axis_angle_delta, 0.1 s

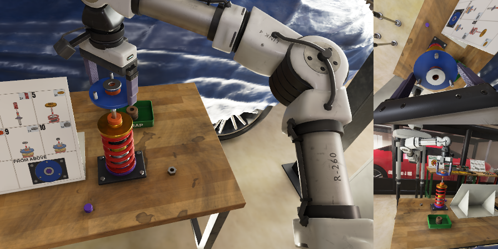R 797 118 1053, 0 1 -100, 81 59 1, 100. Camera 321 185 1446, 60 -34 -73, -40 -91 10

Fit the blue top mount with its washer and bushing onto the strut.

position: -0.2 0.4 0.0; rotation: 0.10 -0.16 0.98 0.4; gripper: 8.6
